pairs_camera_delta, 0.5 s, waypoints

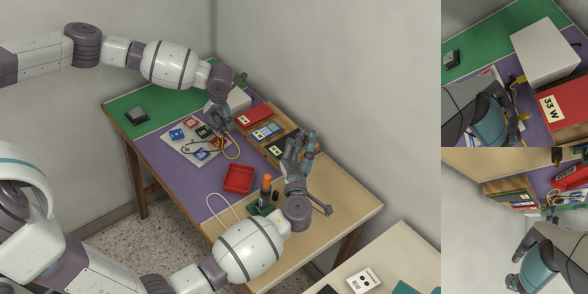R 254 -35 1361, 34 -94 2, -41 -13 90, 13, tips 22 35 153, 23 82 155, 9 54 93. L 18 -55 1670, 35 84 41, 64 11 -76, 0, tips 25 -48 134, 28 -65 136, 9 -56 79. Base. Camera 1234, 1 -68 -74

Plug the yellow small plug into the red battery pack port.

R: position x=-1 y=+0 z=+0 rotation rx=+0.1 ry=-0.1 rz=+0.0 grip=+1 thumb thumb_x=+0 thumb_y=+0 thumb_z=+0 index index_x=-1 index_y=+1 index_z=+0 middle middle_x=+0 middle_y=+0 middle_z=+0 | L: position x=+0 y=+0 z=+0 thumb thumb_x=+0 thumb_y=-3 thumb_z=-1 index index_x=+1 index_y=+4 index_z=-3 middle middle_x=+0 middle_y=+2 middle_z=+5 | base forward=+1 left=+0 turn_left=+0.0
